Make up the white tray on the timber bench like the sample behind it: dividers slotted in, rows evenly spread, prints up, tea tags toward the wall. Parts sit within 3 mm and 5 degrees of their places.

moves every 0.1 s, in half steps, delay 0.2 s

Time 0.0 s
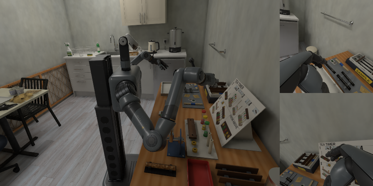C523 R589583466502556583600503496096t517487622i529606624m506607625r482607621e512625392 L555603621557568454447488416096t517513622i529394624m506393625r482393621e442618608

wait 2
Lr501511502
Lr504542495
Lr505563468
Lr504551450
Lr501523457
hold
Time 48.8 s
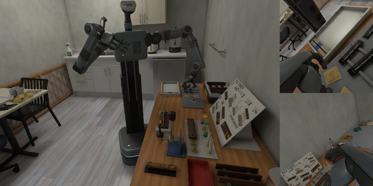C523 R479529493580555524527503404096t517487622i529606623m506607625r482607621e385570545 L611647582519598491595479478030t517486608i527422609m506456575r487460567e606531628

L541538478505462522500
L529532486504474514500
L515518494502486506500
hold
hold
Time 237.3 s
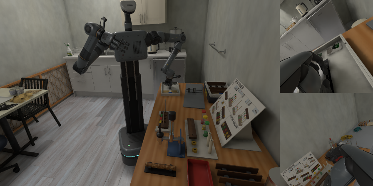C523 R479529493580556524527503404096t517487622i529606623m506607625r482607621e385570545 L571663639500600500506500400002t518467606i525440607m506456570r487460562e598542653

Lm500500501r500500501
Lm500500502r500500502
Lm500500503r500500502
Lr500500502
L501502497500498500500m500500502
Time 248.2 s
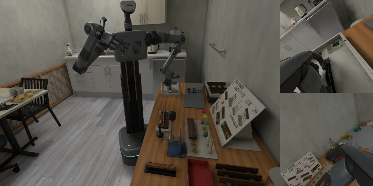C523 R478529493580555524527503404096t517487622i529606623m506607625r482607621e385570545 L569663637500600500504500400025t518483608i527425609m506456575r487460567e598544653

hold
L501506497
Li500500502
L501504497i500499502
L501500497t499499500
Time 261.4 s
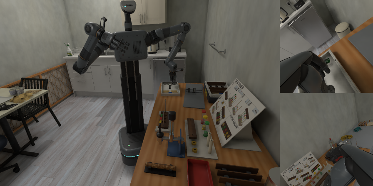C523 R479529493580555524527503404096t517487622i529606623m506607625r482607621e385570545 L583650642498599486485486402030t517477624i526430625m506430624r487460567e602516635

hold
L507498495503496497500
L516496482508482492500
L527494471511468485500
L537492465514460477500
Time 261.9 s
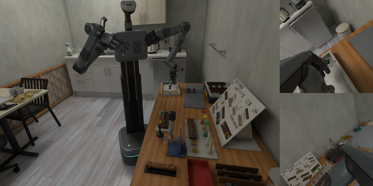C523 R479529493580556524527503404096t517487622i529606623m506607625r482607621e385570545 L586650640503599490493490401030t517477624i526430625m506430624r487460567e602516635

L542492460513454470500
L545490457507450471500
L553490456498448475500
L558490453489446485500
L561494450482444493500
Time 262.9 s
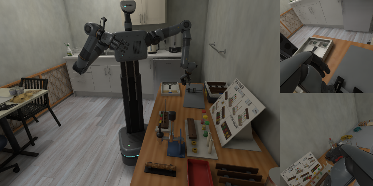C523 R478529493580555524527503404096t517487622i529606623m506607625r482607621e385570545 L615648617525597499573480435030t517477624i526430625m506430624r487460567e603517632

L548526464497458534500
L536526472499466524500
L523520483500478515500
L512510493501490506500
hold
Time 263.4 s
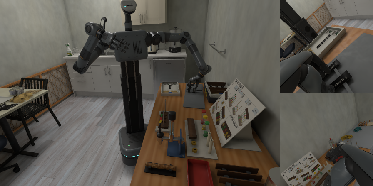C523 R479529493580556524527503404096t517487622i529606623m506607625r482607621e385570545 L625654608500600500593500464030t517477624i526430625m506430624r487460567e604541637

hold
hold
hold
L502512499501498497500
L504524498501496497500
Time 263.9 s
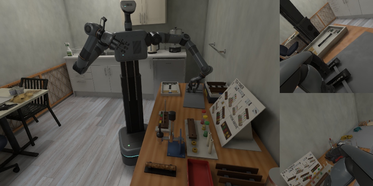C523 R479529493580556524527503404096t517487622i529606623m506607625r482607621e385570545 L626654608499600500594501465030t517477624i526430625m506430624r487460567e604543636

L503524497
L502516499
hold
L498502501
hold
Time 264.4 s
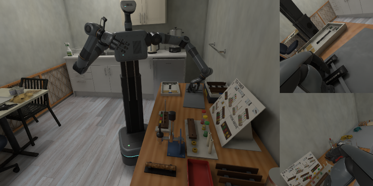C523 R479529493580556524527503404096t517487622i529606623m506607625r482607621e385570545 L626659608500600500594500467030t517477624i526430625m506430624r487460567e603548636

hold
Lt500496500i500503500m500502500
Lt500495500i500505500m500505500
hold
Lt500497499m500501499
Lt500495499i500503500m500501500r500500498
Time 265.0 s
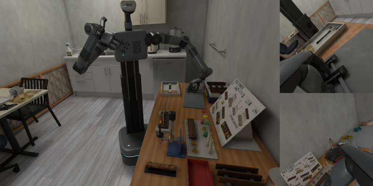C523 R479529493580556524527503404096t517487622i529606623m506607625r482607621e385570545 L626659608500600500594500467022t517472624i525434625m506434624r487460567e603547636

Lt500499500i500501500r500499500
Lt500499500i500502499
Lt500498500i500503500m500502500r500500498
Lt500498500i500502500m500501500r500500497
Lt500499500
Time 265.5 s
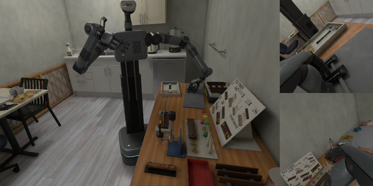C523 R479529493580556524527503404096t517487622i529606623m506607625r482607621e385570545 L626659608500600500594500467018t517470623i525436624m506434624r487459566e603547636

L500498500t500499500i500501500m500501500
L498482501499500498500
L494464502498498496500r500500501
L475450517497496482500i500501500
L449446533495494467500
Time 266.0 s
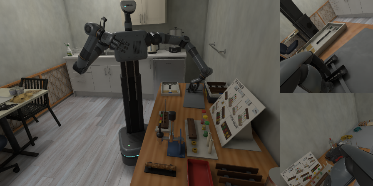C523 R479529493580556524527503404096t517487622i529606623m506607625r482607621e385570545 L626656608501600500594499467015t517469623i525438625m506436624r487459564e604542637

L420458547497492462500
L401474558500490463500m500501500r500500501
L395488564502488480500
L398498567503486497500
L405510569498488512500
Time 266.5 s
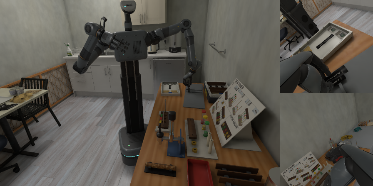C523 R478529493580555524527503404096t517487622i529606623m506607625r482607621e385570545 L606645621531595500592470475014t517469623i525439625m506437624r487459565e600506622

L412520568491490519500
L429526552489492515500
L448526535492494508500
L473516518
hold
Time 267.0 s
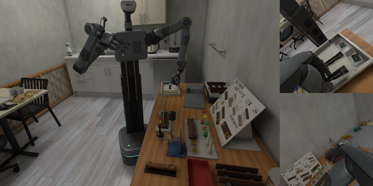C523 R479529494580556524527503404096t517487622i529606623m506607625r482607621e385570545 L586650636521598498596478485014t517469623i525439625m506437624r487459565e601510627

L499500498
hold
hold
L503520501
L503536501
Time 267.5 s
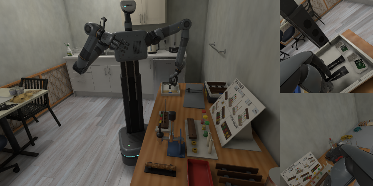C523 R479529493580556524527503404096t517487622i529606623m506607625r482607621e385570545 L584651637521598497597479485014t517469623i525439625m506437624r487459565e602510628

L502534499498500501500
L500522500
L500512500
hold
hold
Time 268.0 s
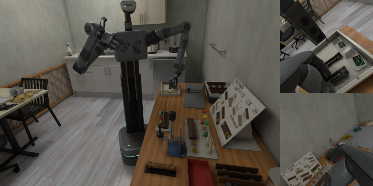C523 R479529493580556524527503404096t517487622i529606623m506607625r482607621e385570545 L584658637520598497597479485014t517469623i525439625m506437624r487459565e603517635

hold
hold
Lt500501500i500499500m500499500
Lt500504500i500496500m500497500r500500501
L500500500t500505500i501494500m500496500
Lt500504500i501494500
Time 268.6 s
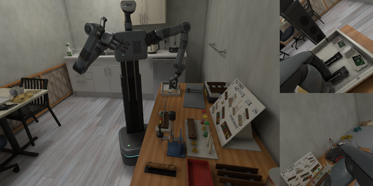C523 R479529493580556524527503404096t517487622i529606623m506607625r482607621e385570545 L584658637521598497597479485015t517469624i525439625m506436624r487459565e603517635

Li501495500
Li500495500
hold
hold
Li500497501
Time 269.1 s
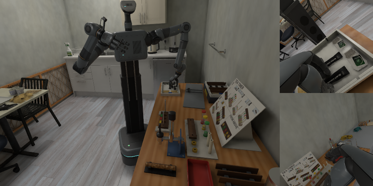C523 R479529493580556524527503404096t517487622i529606623m506607625r482607621e385570545 L584658637520598497597479485024t517474623i525432624m506433625r487459566e603517635

L500500500
L500490500
L500480500
L500472500i500501500
L500468500i500502500
L500478500
hold
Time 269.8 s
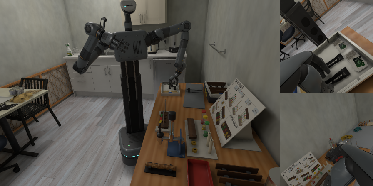C523 R479529493580556524527503404096t517487622i529606623m506607625r482607621e385570545 L584653637521598497597479485025t517474623i526431625m506433625r487459566e602512629

hold
hold
hold
hold
Lt500504501i501495501m500503498
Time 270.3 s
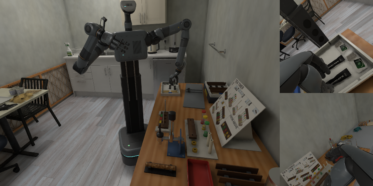C523 R479529493580556524527503404096t517487622i529606623m506607625r482607621e385570545 L584652637521598497597479485025t517474624i525432625m506433625r487459566e602511628

Lt500516502i502483502m500516486
Lt500529501i503471501m500521471
Lt500532498i503471498m500518460
Lt500524496i502480496m500508467
Lm500502484
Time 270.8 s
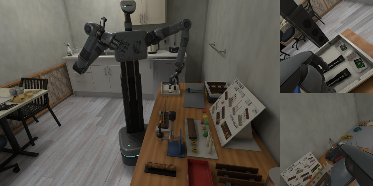C523 R479529493580556524527503404096t517487622i529606623m506607625r482607621e385570545 L584652637521598497597479485049t517495626i528408627m506452602r487459566e602511628

Lm500501494
Lm500500497
L500500500500504500500t500498501i500501500
L500500500501516502500t500492502i499507500
L500502500502528504500t500488502i499510500
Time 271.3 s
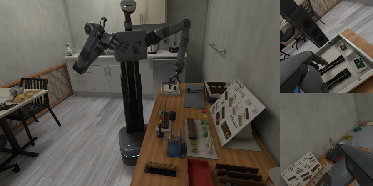C523 R479529493580556524527503404096t517487622i529606623m506607625r482607621e385570545 L584652637521598497597479485069t517513622i529398625m506457576r487459566e602511628

L501504502502536504500t500487501i499509499
L501504502502538506500i499509493
L500502500502540506500i499511487
L501502502502540506500t500497495i499511485
L500502500502540504500t500493490i499508490
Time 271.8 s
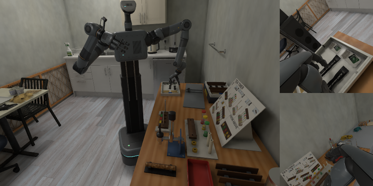C523 R479529493580556524527503404096t517487622i529606623m506607625r482607621e385570545 L584652637515599493589484458045t517497625i527415622m506456575r487459566e602513629

L502504499503540503500t501489485i500503496
L500504500504540505500t500490487i500502499
L500502500504540505500t500499501i500503500m500500499
L500502500505540502500t500501504i500504499m500500497r500500498
L502504499505540502500t500498497i500499500m500499500r500500501
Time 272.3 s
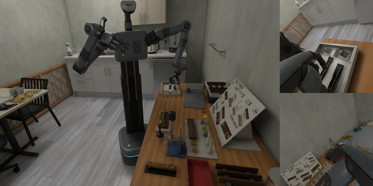C523 R479529493580556524527503404096t517487622i529606623m506607625r482607621e385570545 L584653637507599491568489427027t517485609i527425609m506456575r487459566e602516633

L502504499505540502500t500498497i500501500m500500501r500501500
L500504500505540502500t500497497i500502499m500500498r500500498
L500504500505540502500i500503499
L500502500504540500500t500499498i500498501m500500501r500500501
L499502498506540499500t500502500i500499501m500500502
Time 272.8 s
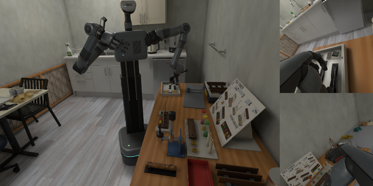C523 R479529493580556524527503404096t517487622i529606623m506607625r482607621e385570545 L584654637501600495532495405024t517483610i526429608m506456572r487459564e602522639

L499504498506540499500t500502499i500497501m500500502
L500504500506534499500t500500499m500500501r500500501
L500506500504528500500
L500522500502516499500
L500538500
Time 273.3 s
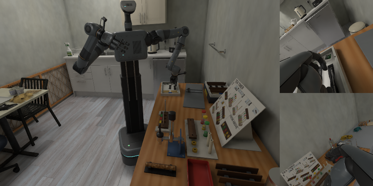C523 R479529493580556524527503404096t517487622i529606623m506607625r482607621e385570545 L584655637500600500501500400026t518484608i526426609m506456575r487460566e602529645

L499538503
L500528500500500500500
L500514500
hold
hold
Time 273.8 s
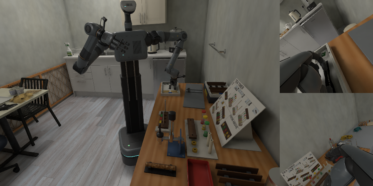C523 R479529493580556524527503404096t517487622i529606623m506607625r482607621e385570545 L584663637500600500497500400025t518483608i527425609m506456575r487460567e600538650

hold
Lt499500500
hold
Li500499501
hold
L496502500500498500500
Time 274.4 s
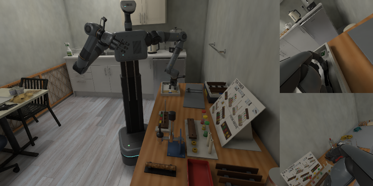C523 R479529493580556524527503404096t517487622i529606623m506607625r482607621e385570545 L584663637500600500497500400025t517483608i527425609m506456575r487460567e600538650

L494502501500496500500t500499500
L496502500
hold
hold
L498500501
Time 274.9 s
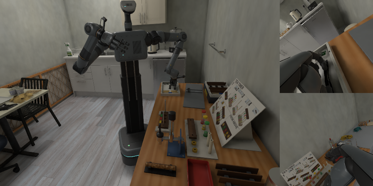C523 R479529493580556524527503404096t517487622i529606623m506607625r482607621e385570545 L583663637501600501498501400025t517482608i527425609m506456575r487460567e600539650

L498498501
Lt500501500
L500492500
L500486500
L500476500
L500468500
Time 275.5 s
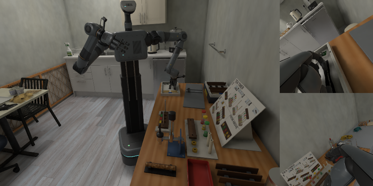C523 R479529493580556524527503404096t517487622i529606623m506607625r482607621e385570545 L583661637500600500498500400026t517483608i527424610m506456575r487460567e600537649

L498464501i500500499
L498466501
L500478500
hold
hold
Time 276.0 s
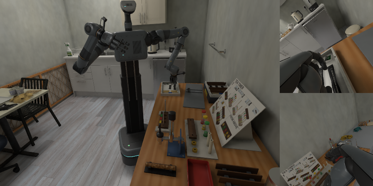C523 R479529493580555524527503404096t517487622i529606623m506607625r482607621e385570545 L583653637500600500498500400026t517483608i527425609m506456575r487460567e602526643

hold
L475514513498504501500
L452528525498508501500
L445536530500508500500
L455536526500506500500
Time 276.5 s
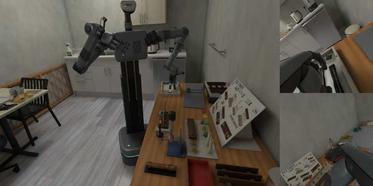C523 R479529493580556524527503404096t517487622i529606623m506607625r482607621e385570545 L577657640500600500495500400026t517483608i527425609m506456575r487460567e601531647

L473530514500504500500
L491522504
L500512500
hold
L498502496500498500500
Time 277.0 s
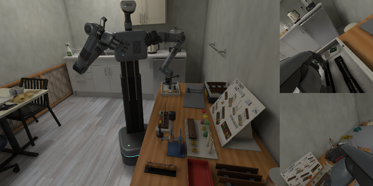C523 R479529493580556524527503404096t517487622i529606623m506607625r482607621e385570545 L572663643500600500492500400026t517483608i527425608m506456575r487460567e597541654

L498502494500496500500i500501501
L499500492498496501500
L499500492498496501500
L499502492500496500500
L496502491500496500500
